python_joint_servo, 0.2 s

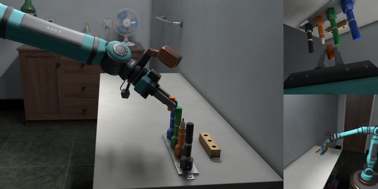R joints 4 -6 115 -50 28 62, 733 -131 170, 71 -41 -57, 50 87 0, 21. Camera 379 -904 478, 30 90 -32, 95 -30 3
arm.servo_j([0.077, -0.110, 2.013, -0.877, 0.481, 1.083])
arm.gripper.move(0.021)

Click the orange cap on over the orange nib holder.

arm.servo_j([0.140, -0.066, 1.973, -0.875, 0.457, 1.069])
arm.gripper.move(0.000)
